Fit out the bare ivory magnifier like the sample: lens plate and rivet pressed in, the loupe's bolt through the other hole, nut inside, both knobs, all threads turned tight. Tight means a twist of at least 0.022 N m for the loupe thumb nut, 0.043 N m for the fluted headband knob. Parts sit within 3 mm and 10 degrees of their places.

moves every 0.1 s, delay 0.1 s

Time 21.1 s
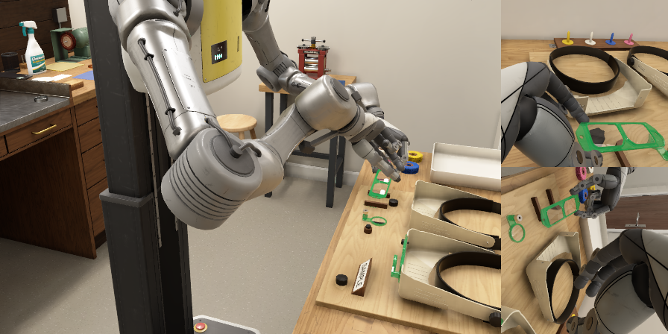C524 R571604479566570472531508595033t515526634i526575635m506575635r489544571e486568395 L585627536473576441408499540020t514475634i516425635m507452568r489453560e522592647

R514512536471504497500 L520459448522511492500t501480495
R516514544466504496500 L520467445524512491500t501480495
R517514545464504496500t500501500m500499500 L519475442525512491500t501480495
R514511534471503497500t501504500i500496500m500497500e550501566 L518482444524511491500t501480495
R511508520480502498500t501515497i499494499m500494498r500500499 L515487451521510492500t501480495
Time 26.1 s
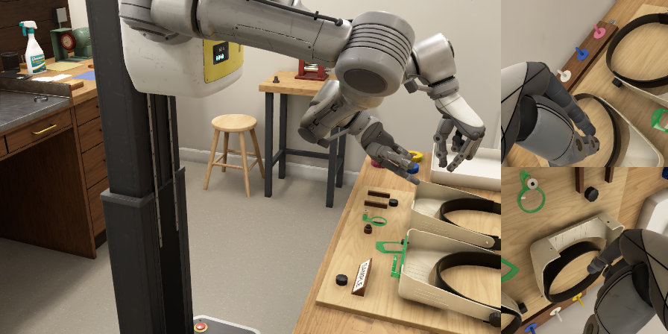C524 R585613497564533431544559568063t510498634i516607635m506547580r489543571e544537439 L605605495490599513424484563001t516463634i519438637m507453575r489456567e578573590

R488499485534517496500t502510496i500490499e469524453 L519489540t498514499i499485498
R487500483538520495500t502510493i500490496e461529450 L517490537i499495499
R486500481540521495500t502510490i500490492e453533450 L513492528t500501500
R486500480540521494500t501504495i500491490e446536453 L509494520
R485501479540521494500t501503496i500496495e441536458 L505496513t500499500i500501499
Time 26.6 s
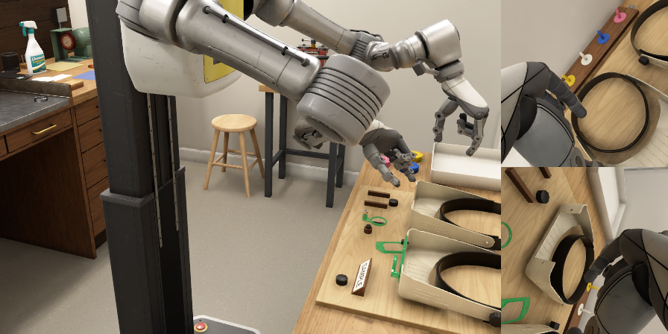C524 R579614490547570445569510572036t513515627i516589631m506547580r489543571e527550416 L614601513490599512424484563038t513487634i516412636m507453580r489457571e578568607

R485503479540521494500i500497497e438536465 L504496510500500500500
R487504482535525495500t500502498i500498498e447537480 L502497506t500499500
R490506486529531498500t500505502i501492498m500500499r500500499e462540498
R494508491521536502500t500498502i500500499m500501500r501500500e482542517
R496510493516540506500t500500499r500500501e496543531
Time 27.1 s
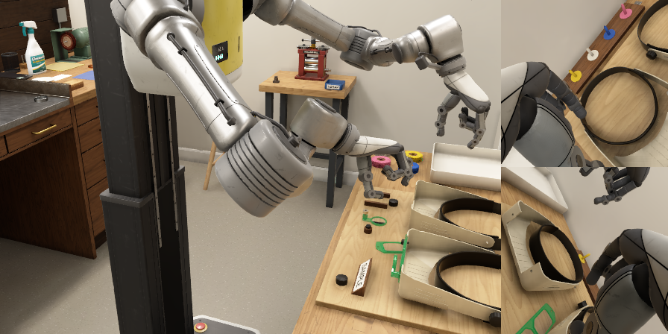C524 R572617482537591481591468527028t514519623i517581623m506547580r489543571e500569403 L616600518489599512424484563036t513485634i517413635m507453580r489457571e578566611

R497511494514543508500r500500501e503542539
R497511494513544508500e504540543
R497510493512544509500e503536545
R496511493512543509500e506527541
R496511497510537507500e532484512
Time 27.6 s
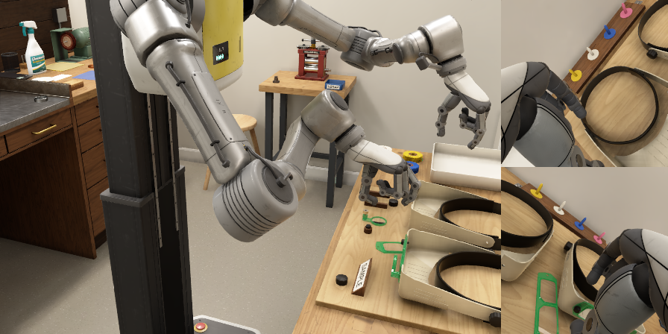C524 R570623478512599489585484450030t515519622i516583623m506547580r489543572e499589421 L617600518489599512424484563036t513485634i517413635m507453580r489457571e578566611

R497510497507531505500e555445489
R499508493504528504500e554438487
R498511494504530504500e542453500
R498515498502535502500e537465513
R498516500500535501500e531476519
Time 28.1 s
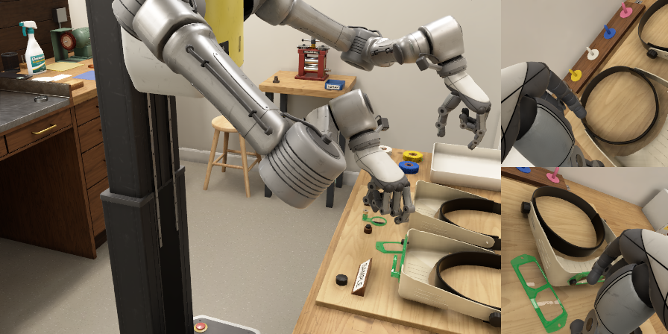C524 R569629477501600500543499410030t515519622i516583623m506547580r489543572e518572422 L617600518489599513424484563036t513485634i517413635m507453580r489457571e578566611

R498514501500528501500e520488517 L498499501
R498510500500520502500e511495512
R499506499500513501500e507497509
R499503499500508501500e505497506
R498501500
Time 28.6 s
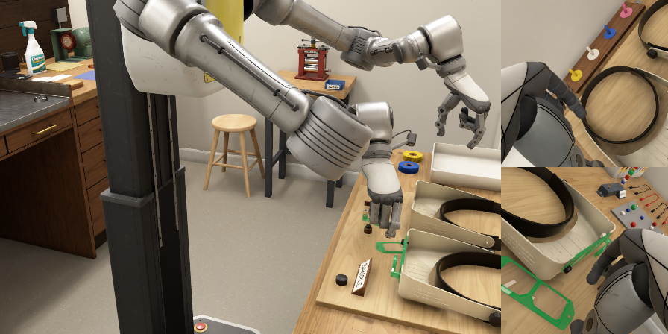C524 R569636477500600500499500400030t515519622i516583623m506547580r489543572e527566428 L617600518489599512424484563036t513485634i517413635m507453580r489457571e577566611

R498500500500501500500
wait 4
L498499499
hold
hold
hold
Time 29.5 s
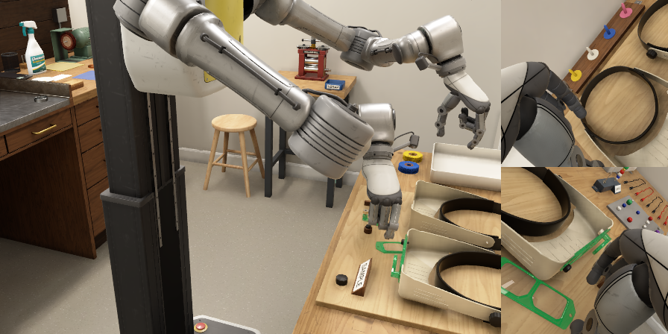C524 R569636477500600500496500400030t515519622i516583623m506547580r489543572e528566429 L617600518489599512424484563036t513485634i517413635m507453580r489457571e577566611

R500506500
R501513500
R501518500
R501518500
R500516500
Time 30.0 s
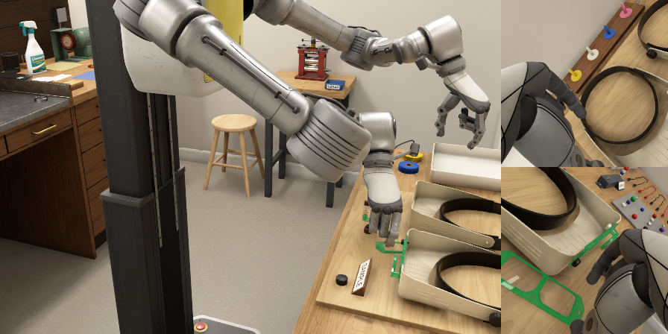C524 R570642477500600500496500400030t515519622i516583623m506547580r489543572e527568431 L617600518489599512424484563036t513485634i517413635m507453580r489457571e577566611

R499511500
R500507499
R500504500e502499502
R499502500
hold
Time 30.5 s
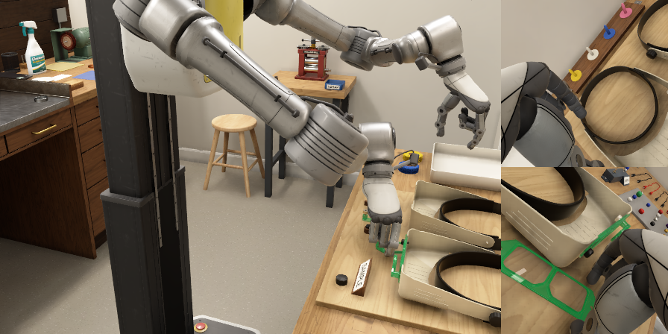C524 R570647477500600500496500400030t515519622i516583623m506547580r489543572e527570432 L616600518489599512424484563036t513485634i517413635m507453580r489457571e577566611

hold
Ri500499501
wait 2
L499499499
Rt500501500i500499500
Rt501504500i501496500
R499499500
Rt501504500i501495500
Rt500504500i500495500
Ri500495500
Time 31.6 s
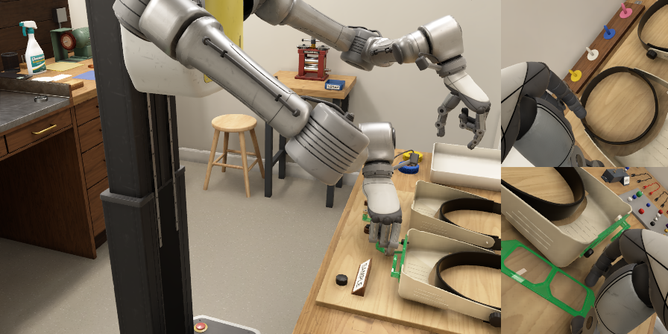C524 R570647477500600500496500400024t515523622i517578624m506547580r489543572e527570432 L617600518489599512424484563036t513485634i517413635m507453580r489457571e578566611

Rt501504500i501495500
Rt500502500i501497499r500500499
Rt500504499i501495498m500500497r500500497
Rt500504499
R498500499t500506499i500495499m500500497r500500497
Rt500506499m500500497r500500497
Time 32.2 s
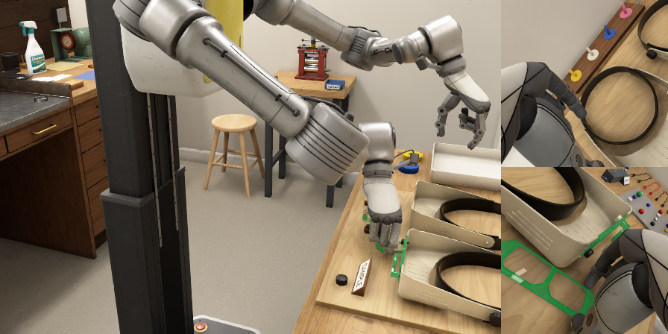C524 R570647477500600500496500400020t516525622i518575623m506548578r489543569e527570432 L617600518489599512424484563036t513485634i517413635m507453580r489457571e578566611

Rt500506499m500500497r500501497
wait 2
R499500500
R499499501
R500498503
R501498504
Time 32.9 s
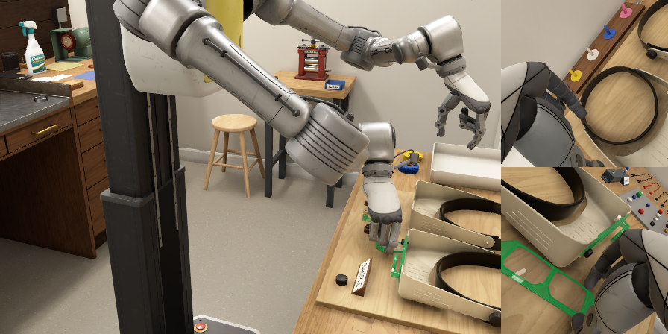C524 R570647477500600500496500400019t516526622i517575624m506548574r489544566e527570432 L617600518489599512424484563036t513485634i517413635m507453580r489457571e578566611

R501498505
R500496505
R500494503
R500492501t500506499i501493498m500500499r500500499
R499490500t500507498i501492497m500500498r500501498
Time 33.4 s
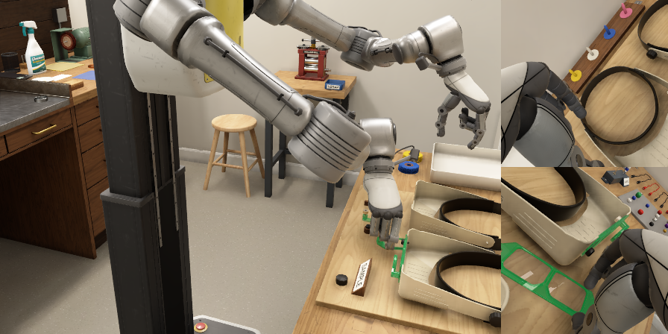C524 R571645479500600500496500400019t516526622i517575624m506548574r489544566e528570434 L617600518489599512424484563036t513485634i517413635m507453580r489457571e578566611

R498490499t500508498i501491497m500500497r500501498
R498494499t501509498i502490497r500501498
Rt501510498m500501497r500501498
R499499500t501511497i502489496r500501498
Rt501511497m500501498
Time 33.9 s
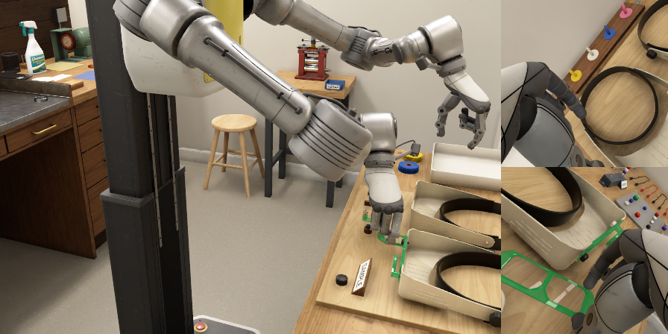C524 R571642479500600500496500400019t516526623i518574624m506548570r489546562e528569433 L617600518489599512424484563036t513485634i517413635m507453580r489457571e578566611

R498499500t501510497i501490496r500500498
R495500499t501509498i501491497m500500499
R491500497500499499500t501508498
R486501495500497499500t501508498i501492497
R482502495500496499500t501508498
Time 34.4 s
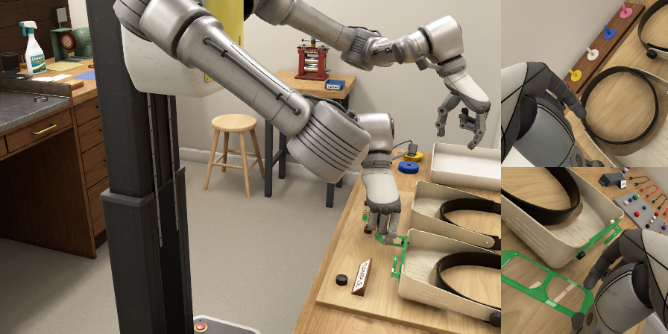C524 R569642479501600500497500400019t516526622i518574624m506549568r489546560e528569432 L617600518489599512424484563036t513485634i517413635m507453580r489457571e578566611

R480503494500496499500t501507498
R480503494501496499500t501507498i501493498e493500488
R480503494500496499500t501507498
R481503495500496499500
R483503495t501507498
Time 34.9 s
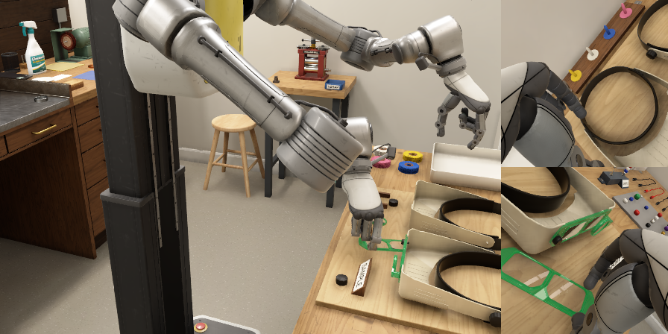C524 R559644476503600500505500400019t516526622i517574624m506549568r489546560e523570426 L617600518489599512424484563036t513485634i517413635m507453580r489457571e578567611

R487503496500498500500t501507498
R493504498t501507498
R497505499500499500500t501505499i501495498
R499503500t500502500i500498500
Rt500499500i500501500
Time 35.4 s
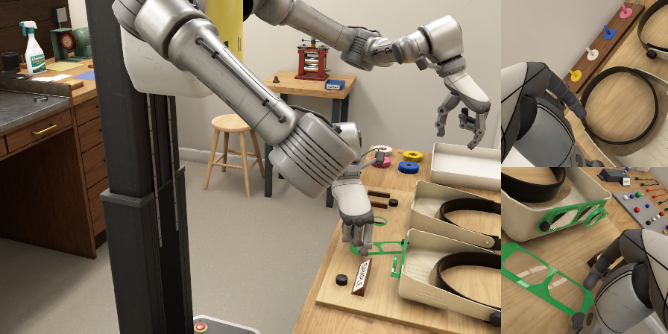C524 R555646475503600500507500400019t516526622i518574624m506549568r489546560e520571424 L617600518489599512424484563036t513485634i517413635m507453580r489457571e578567610

hold
Rt500498500i500502500
hold
Rt499496500i499504500
Rt499494500i499507500m500499503r500499503
Rm500499507r500498506
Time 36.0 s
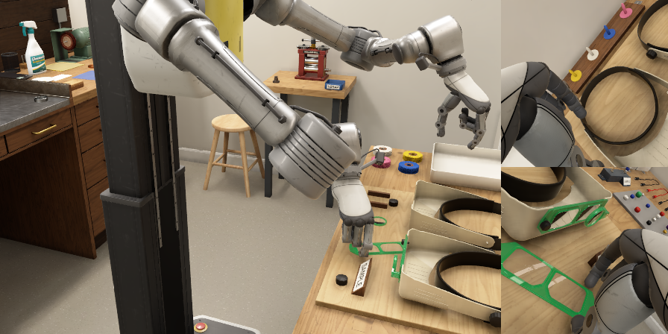C524 R555647475503600500507500400025t515523622i517578624m506549568r489546560e520572424 L617600518489599512424484563036t513485634i517413635m507453580r489457571e578567610

Ri500503500m500498508r500497507
Rm500500506r500499506
Rm500500505r500500505
hold
R499495500r500500502
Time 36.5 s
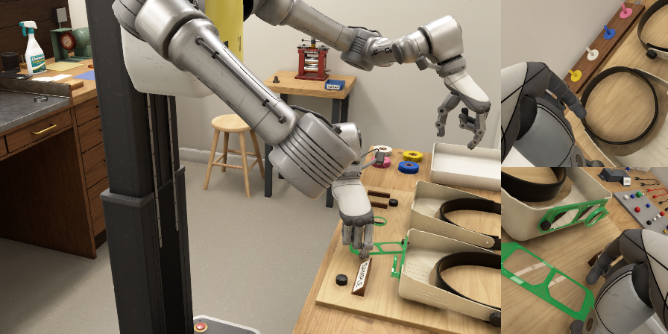C524 R555647475503600500507500400030t514519622i517583624m506547579r489544570e520572424 L617600518489599512424484563036t513485634i517413635m507453580r489457571e578567610

R500490500
R506489500
R514492501499500501500
R521495502499500502500
R525497502499500502500
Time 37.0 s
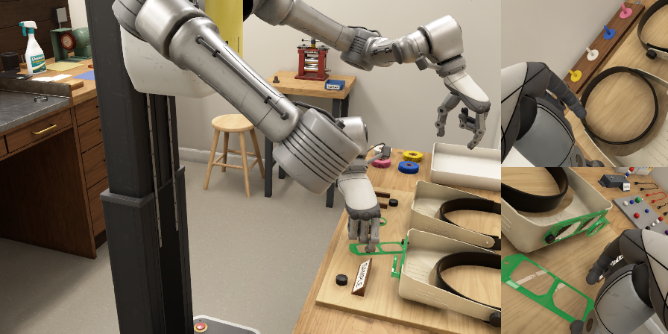C524 R559643475502600500507500400030t514519622i517583624m506547580r489544571e522570424 L616600518489599512424484563036t513485634i517413635m507453580r489457571e578567610

R521498502499500501500
R514498501499500501500
R507499501
hold
R498499500500500499500
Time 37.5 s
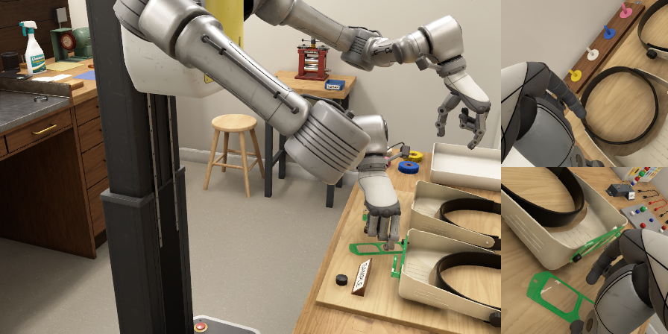C524 R568643476499600498507498400030t514519622i517583624m506547580r489544571e526568429 L617600518489599512424484563036t513485634i517413635m507453580r489457571e578567610

R498499499
R498500499
R499504499
R499507500500501500500
R499508500
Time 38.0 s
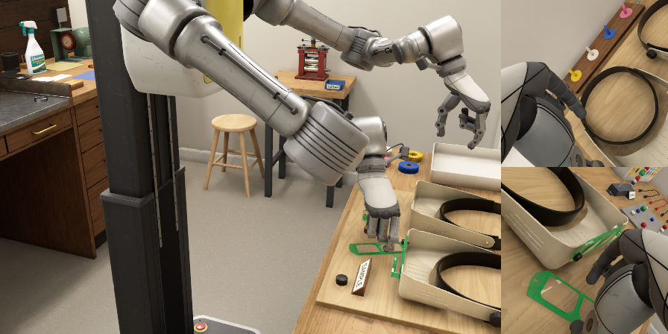C524 R568644476500600498507498400030t514519622i517583624m506547580r489544571e526568429 L617600518489599512424484563036t513485634i517413635m507453580r489457571e578567611

R499507499e501501503
R499506499500501499500e501500502
R499504499
R498502500
hold
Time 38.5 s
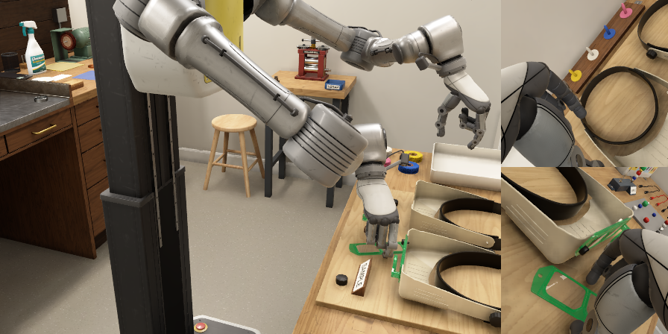C524 R568647476501600498506498400030t514519622i517583624m506547580r489544571e526570430 L617600518489599512424484563036t513485634i517413635m507453580r489457571e578566610

Ri500499499
Rt501503500i500497500
Rt501504500i500495500
Ri501495500
R499500499i501495500
Rt501503500i501495500
Rt500504500i500495500
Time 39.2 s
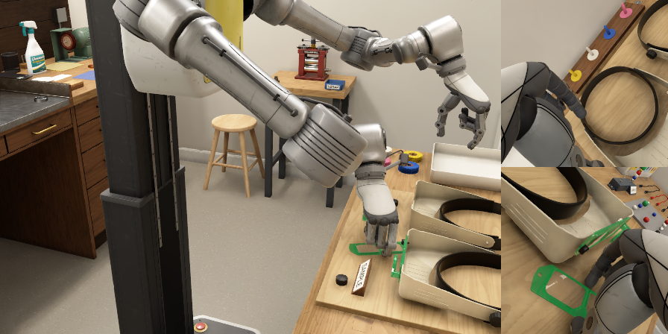C524 R568647476501600498506498400024t515522622i517577624m506547580r489544571e526570430 L617600518489599512424484563036t513485634i517413635m507453580r489457571e578566610

Rt500504500i500495500
Rt500501500i500498499
Rt500504499i501495498m500500497r500500497
Rt500504499
Rt500505499i501494498m500500497r500500497
Rt500505499i501495499m500500497r500500497
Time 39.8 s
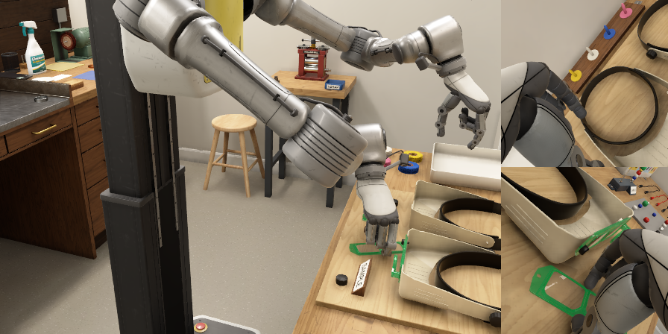C524 R568647476501600498506498400020t515525622i517575623m507547577r489544569e526570430 L617600518489599512424484563036t513485634i517413635m507453580r489457571e578566610

Rt500504499m500500497r500500497
Rt500504499m500500497r500500497
Rt500504500m500500497r500501497
hold
Rt500504500m500501497r500501498
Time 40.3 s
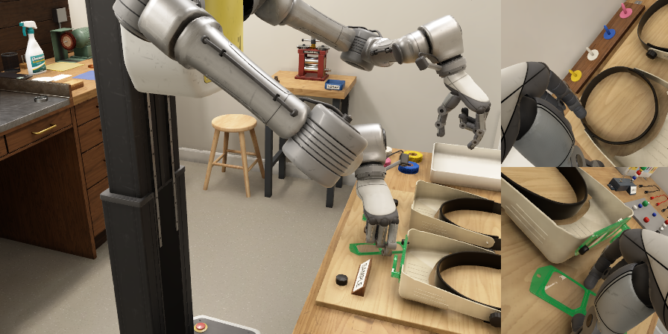C524 R568647476501600498506498400020t516525622i518574623m507547573r489544564e526570430 L617600518489599512424484563036t513485634i517413635m507453580r489457571e578566610

hold
R498499501500499500500
R497497502500498500500
R496496503500497500500
R496495504500496500500t500505499i501494499r500501499
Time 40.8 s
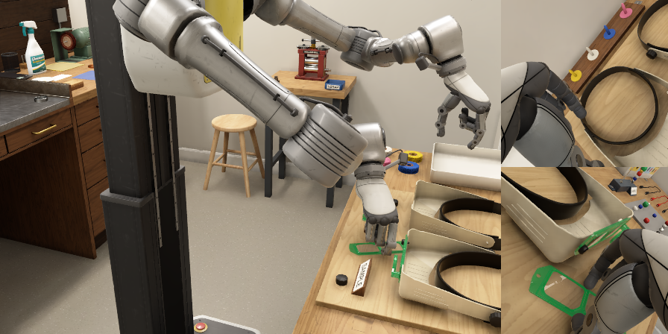C524 R567647476501600498507498400019t516526622i518574623m507548570r489545562e526570430 L617600518489599512424484563036t513485634i517413635m507453580r489457571e578566610

R496493503500496500500
R496491502500496500500
R496490501500497500500
R497489500500497500500
R497489501
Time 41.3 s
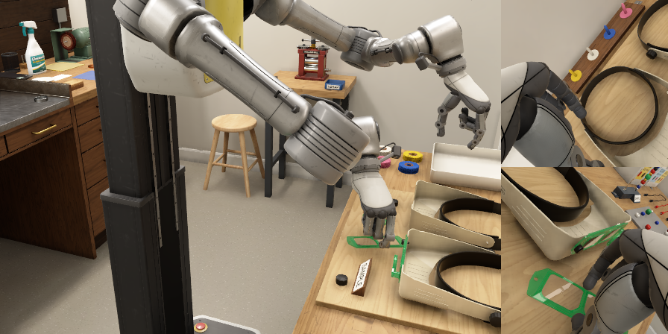C524 R566643478501600498514498401019t516525622i518573624m507548570r489546561e526568429 L617600518489599512424484563036t513485634i517413635m507453580r489457571e578566611

R497492501500498500500
hold
hold
hold
R499498502500498500500 L492502508497498501500t500501500i500499500
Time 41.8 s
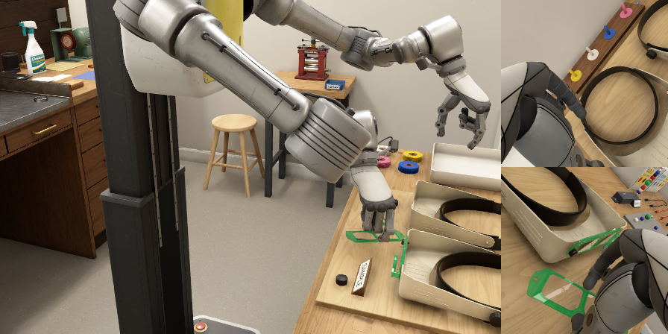C524 R565640478501600498516498401019t516525622i518573624m507548570r489546561e526567428 L617600518489599512424484563036t513485634i517413635m507453580r489457571e578566611

R499497504500495500500 L486506517493496502500
R498495507500492499500 L481510525490495503500
R498494510501489499500e506490500 L480511529489494503500
R497493513501486500500 L479512529488494504500
R498492515501482499500 L479512528489493504500
